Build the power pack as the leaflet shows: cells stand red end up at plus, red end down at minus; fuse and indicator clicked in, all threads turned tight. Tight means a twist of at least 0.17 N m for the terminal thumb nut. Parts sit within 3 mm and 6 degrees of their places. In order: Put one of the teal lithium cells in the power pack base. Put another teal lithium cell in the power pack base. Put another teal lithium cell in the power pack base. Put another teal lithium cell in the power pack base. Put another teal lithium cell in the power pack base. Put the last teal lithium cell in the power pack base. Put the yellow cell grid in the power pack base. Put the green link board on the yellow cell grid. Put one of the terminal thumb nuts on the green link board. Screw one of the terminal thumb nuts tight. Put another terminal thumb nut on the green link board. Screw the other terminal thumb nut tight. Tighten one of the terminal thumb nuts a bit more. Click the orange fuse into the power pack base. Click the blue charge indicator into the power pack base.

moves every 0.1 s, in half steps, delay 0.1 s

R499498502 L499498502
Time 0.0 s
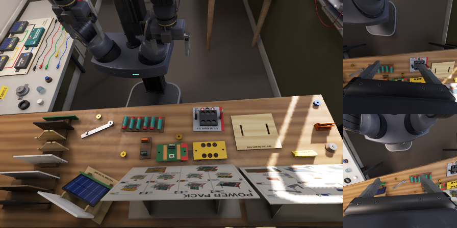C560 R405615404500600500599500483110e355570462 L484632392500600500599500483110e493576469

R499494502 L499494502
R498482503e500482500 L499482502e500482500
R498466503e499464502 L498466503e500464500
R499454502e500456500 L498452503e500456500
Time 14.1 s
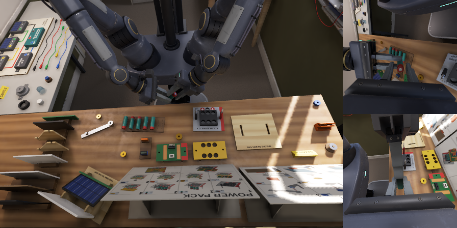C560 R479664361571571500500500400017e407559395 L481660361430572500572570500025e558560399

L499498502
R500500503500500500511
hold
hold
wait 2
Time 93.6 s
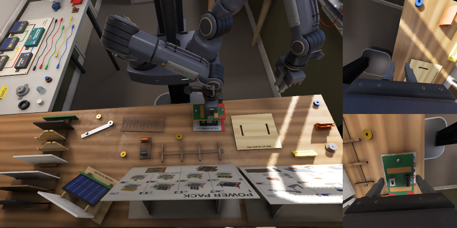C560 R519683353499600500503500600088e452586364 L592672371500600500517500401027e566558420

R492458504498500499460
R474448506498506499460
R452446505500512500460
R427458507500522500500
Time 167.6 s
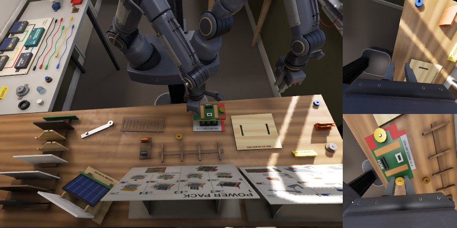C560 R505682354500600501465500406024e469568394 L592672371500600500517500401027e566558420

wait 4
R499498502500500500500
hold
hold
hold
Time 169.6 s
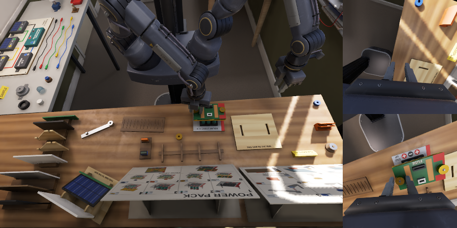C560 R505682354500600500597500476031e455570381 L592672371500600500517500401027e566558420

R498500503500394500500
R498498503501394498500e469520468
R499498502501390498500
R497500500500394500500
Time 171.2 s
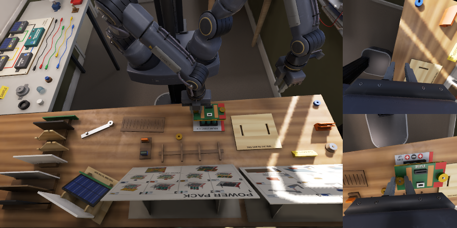C560 R505682354500600501599500486023e453571379 L592672371500600500517500401027e566558420

R499504502499612502500e532494528
R499502502500610500500
R499502502500612500500
R499502502499612502500
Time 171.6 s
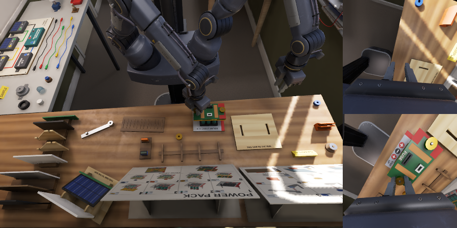C560 R505682354500600500555500417022e459569385 L592672371500600500517500401027e566558420

R499502502499614502500
R499502502500606500500
R499502502500572500500
R499502502500538500500
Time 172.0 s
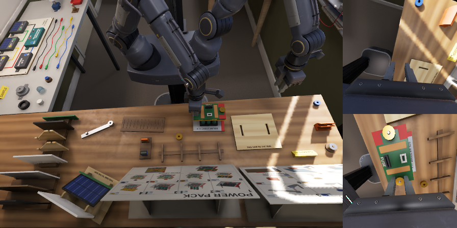C560 R505682354500600500480500402022e467568393 L592672371500600500517500401027e566558420

R499498502500488500500
hold
hold
hold
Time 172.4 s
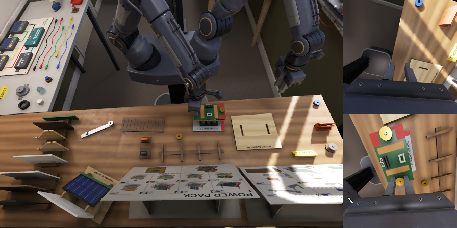C560 R505682354500600501481500402022e468568393 L592672371500600500517500401027e566558420

hold
R499498502498480499510
R497498500498462499500
R497496500498442499500
R496494502500426500500
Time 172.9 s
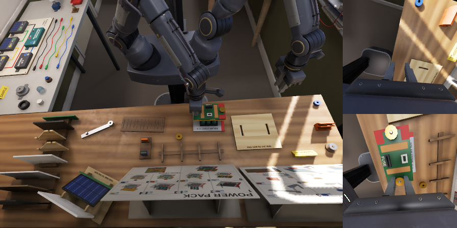C560 R505682354500600500494500400022e466568393 L592672371500600500517500401027e566558420

R498494503500420500500
R499498502500422500500
R499500502500438500500
R499498502500456500500
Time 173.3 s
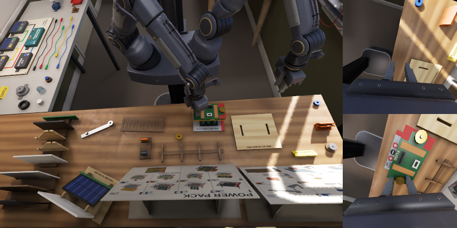C560 R505682354500600500551500414032e461568388 L592672371500600500517500401027e566558420

R498498503500476500500
hold
hold
hold
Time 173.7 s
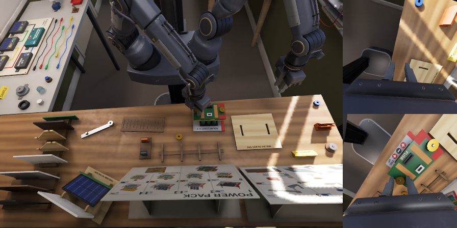C560 R505682354500600500568500426032e460568386 L592672371500600500517500401027e566558420

R499500502501516498483
R499500502501536498500
R499500502500566500500e517498514
R498500503500594500500
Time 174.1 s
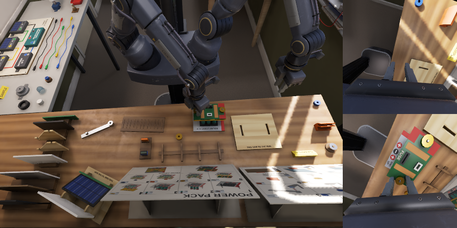C560 R505682354501600500552500415025e461568387 L592672371500600500517500401027e566558420

R498502503500610500500
R496502502500606500500
R498502503500572500500
R498502503500536500500
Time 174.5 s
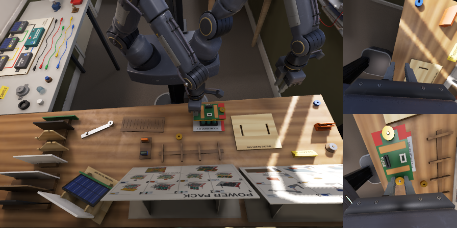C560 R505682354501600500479500402023e467567393 L592672371500600500517500401027e566558420

R498502503500524500500
R498502503500520500500
R498502503500520500490
R498502503500520500500
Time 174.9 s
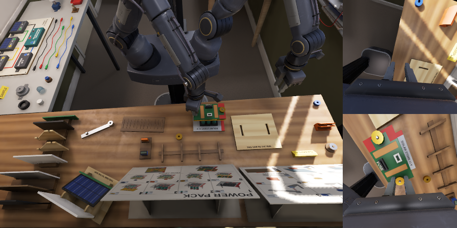C560 R505682354501600500463500407022e469568395 L592672371500600500517500401027e566558420

hold
hold
hold
hold
R499498502500500500500
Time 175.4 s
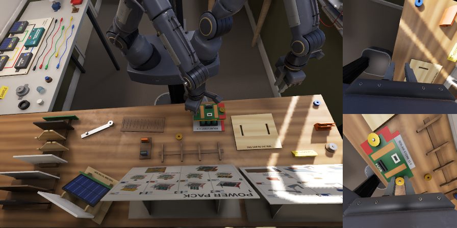C560 R505682354501600500457500410022e470568396 L592672371500600500517500401027e566558420

hold
hold
hold
R499498502500500500512
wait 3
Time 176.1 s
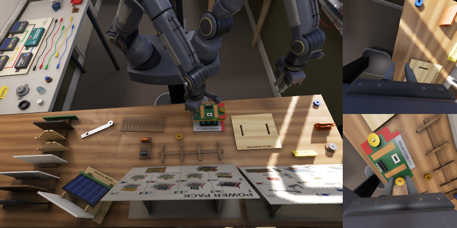C560 R505682354501600500457500410032e470568396 L592672371500600500517500401027e566558420

R496498502
R496494502
R498484503
R500468503500494500500
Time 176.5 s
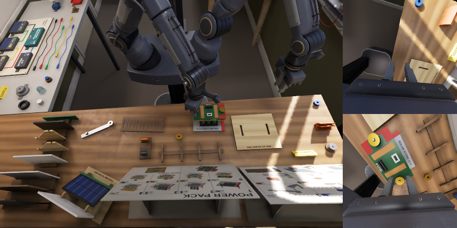C560 R505681354501600500457500410034e469567396 L592672371500600500517500401027e566558420

R502456501500484500500
R506454502500466500500
R512460504500448500500
R516470502500432500500
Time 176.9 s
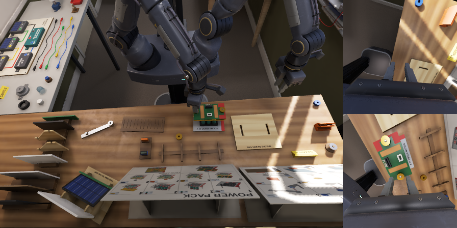C560 R507672354501600500475500403034e466564398 L592672371500600500517500401027e566558420

R518482503500420500500
R520488502500416500500
R522490503498416499500
R522492503498414499500
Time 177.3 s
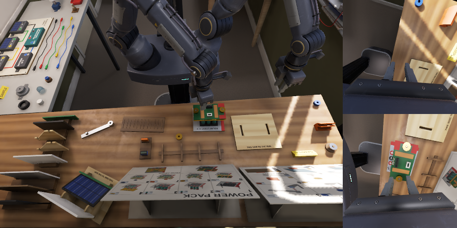C560 R511668354500600500535500406034e462564395 L592672371500600500517500401027e566558420

R519494504500414500500
R520496502500414500500
R520498502500414500500
R519500501500416500500
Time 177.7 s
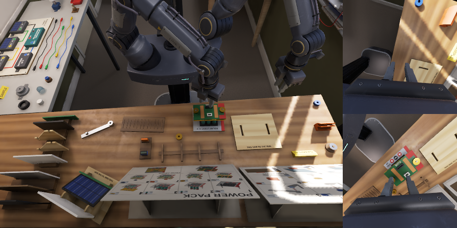C560 R516667354500600500585500447034e460566390 L592672371500600500517500401027e566558420

R519500501500414500500
R518500498498414499500
R518500498498416499500
R518502498500416500500
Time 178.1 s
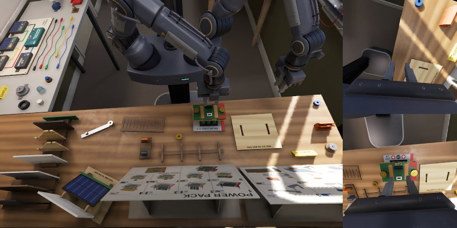C560 R521668354500600500600500510034e460569385 L592672371500600500517500401027e566558420

R518502498500414500500e497526466
R518502496500414500500
R518504498498414499500
R517506500498414499500
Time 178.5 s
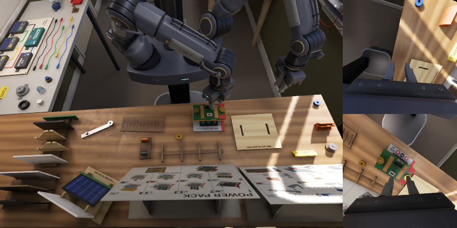C560 R525669353500600500573500568034e459575378 L592672371500600500517500401027e566558420

R518506498500414500500
R519508501500414500500
R518508503500418500500
R517508504500428500500
